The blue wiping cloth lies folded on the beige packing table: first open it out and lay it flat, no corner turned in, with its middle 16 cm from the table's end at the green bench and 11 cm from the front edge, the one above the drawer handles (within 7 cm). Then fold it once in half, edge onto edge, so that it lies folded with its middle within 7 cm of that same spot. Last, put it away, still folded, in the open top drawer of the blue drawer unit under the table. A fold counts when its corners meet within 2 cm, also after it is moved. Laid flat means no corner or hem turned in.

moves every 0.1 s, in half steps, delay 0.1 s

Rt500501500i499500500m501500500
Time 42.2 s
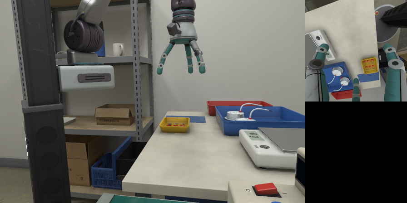C508 R522498396501600500446500584119t500431623i559534623m441534623e481408418

R500504518500496500500t500512500i490494500m510494500
R498508546500490500500
R498514576500482500500t500511500i491495500m509495500
R496518598500476500500t500507499i491495499m509495499
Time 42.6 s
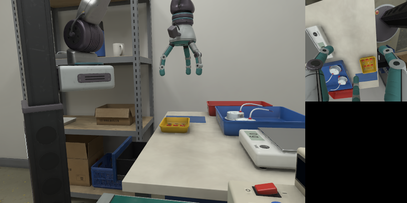C508 R522499402501600500442500581103t500442624i550529624m450529624e481407420

R497520608500474500500t500506500i491495500m509495500
R497520612500474500500t500505500i491495500m509495500
R497522612500474502500t500505500i490494500m510494500
R497522610500472502500t500506500i490494500m510494500
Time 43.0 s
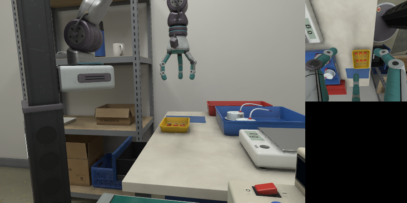C508 R522503424501600500428501569083t500449623i541524623m459524623e482406430

R497522610500474500500t500507500i490494500m510494500
R499522610500474500500t500508500i490494500m510494500
R499522610500474500500t500508500i489494500m511494500
R499522610500472500500t500508500i495497500m505497500
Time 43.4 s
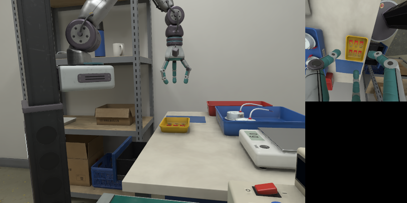C508 R522508449500600500415500553057t500459623i528516624m472516624e486408445

R497522610500472500500t500512500i495497500m505497500
R499522610500474500500t500512500
R499524608500474500500t500504499i493496498m507496498
R499528608500474500500t500513496i481489492m519489492
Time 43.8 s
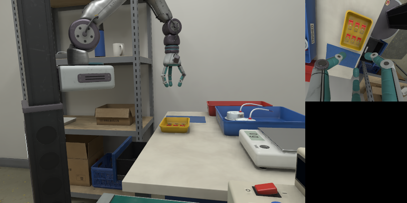C508 R522512469500600500408500538043t500470623i524514623m476514623e487411455

R499538604500472498500t500505499i494496498m506496498
R500548600502472498500t500513497i489493495m511493495
R502560592500472498500t500497502i510506504m490506504
R504572584500474500500t500496502
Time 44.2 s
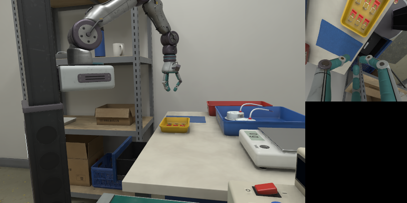C508 R521521491500600500402500519018t500480621i512507619m488507619e490419469

R504582576500474500500
R504586570502476498500
R504578558502478498500
R504562542502482498500
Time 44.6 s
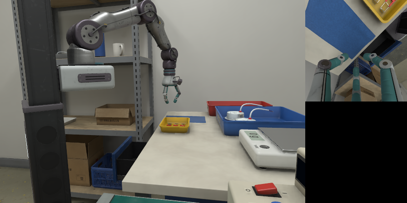C508 R522539508499600499400499500038t500474623i522513623m478513623e494439483

R504538526
R502516510502496500500
hold
hold
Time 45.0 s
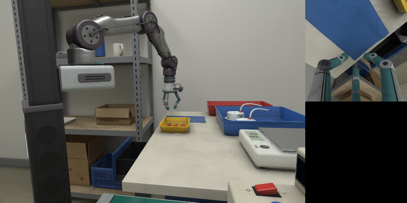C508 R523544511500600500400500495038t500474623i522513623m478513623e494445486

hold
hold
R500498496
R500498496500500500500
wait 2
R500518502500504500500
R498538506500506500500
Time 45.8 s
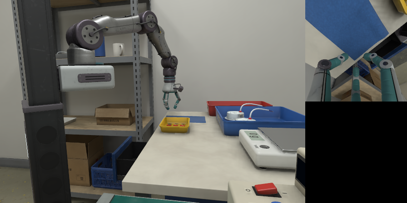C508 R523544511500600500400500495038t500474623i522513623m478513623e494446486

R498544506500508500500
R498538504
R500528500
R500518500
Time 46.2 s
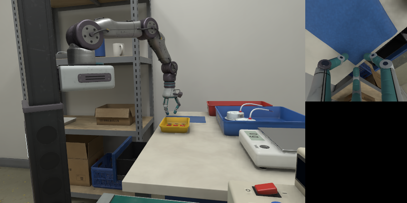C508 R523552513499600499400499500038t500474623i522513623m478513623e495453487

R500508498
hold
hold
R500500498
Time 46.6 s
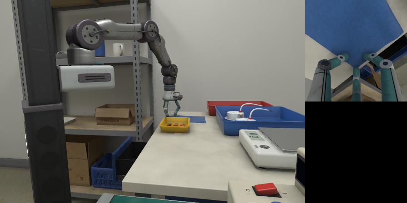C508 R523554513500600500400500500038t500474623i522513623m478513623e495454488

R500502498
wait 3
R498500498
hold
hold
R500500498
hold
Rt500505500i496498500m504498500
hold
Rt500505500i495497500m504497500
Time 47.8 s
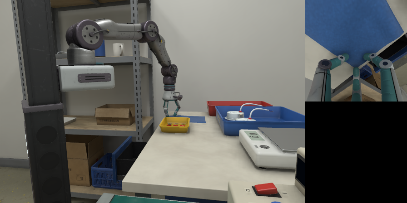C508 R523554513500600500400500500035t500476623i521512623m479512623e495454488

Rt500505500i495497500m504497500
Rt500505500i495497500m504497500
Rt500505500i495497500m504497500
Rt500506500i495497500m505497500
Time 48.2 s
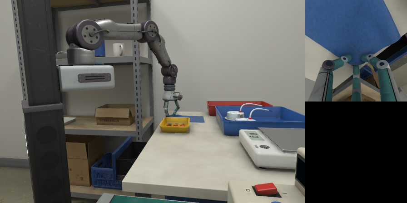C508 R523554513500600500400500499024t500482623i516509623m484510623e495454488

Rt500506500i495497500m505497500
Rt500506500i495497500m505497500
Rt500506500i494497500m505497500
Rt500506499i494497499m505497499
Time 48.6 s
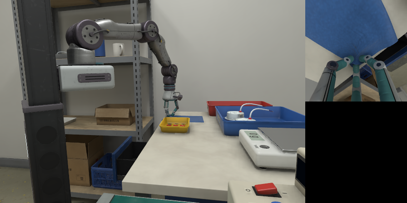C508 R523554513500600500400500500013t500487624i512507624m488507624e495454488

Rt500506499i494496499m505497499
Rt500506499i494496499m505497499
Rt500505500
Rt500506500i494497500m505497500
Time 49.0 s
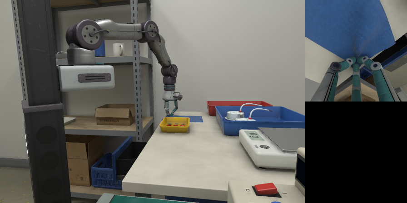C508 R523554513500600500400500499003t500492624i507504624m492505624e495454488

Rt500501499i494496499
Ri492495501m506496499
Rt500510495i488493494m510494494
Rt500522487i475486478m524486480
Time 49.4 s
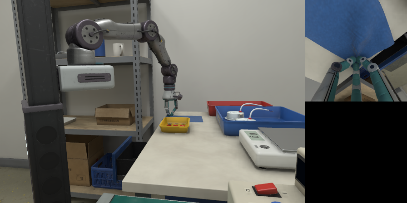C508 R523554512500600500400500499002t500492624i505503627m492505626e495454488

Rt500531477i466480459m535480462
Rt500532474i465480454m537479457
Ri465480456
Rt500530475i466480457
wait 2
R500478494
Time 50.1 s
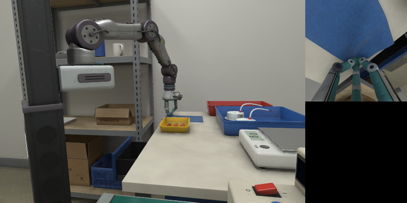C508 R523554513500600499400500499000t500496623i504502625m492505625e495454488

R498454488
R494434480
R492430476
R492436474
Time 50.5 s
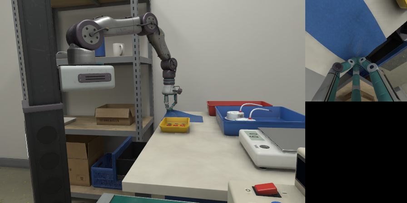C508 R522543510500600500400500499000t500496623i504502625m492505625e494443485

R492450476
R494470484
R498488494500500500500
hold
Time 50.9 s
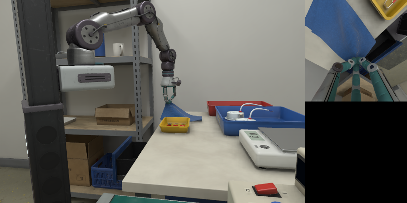C508 R521536507500600500400500500000t500496623i504502625m492505625e492436482

R500500498
hold
R500502500
R504518514
R508536528
R510548538
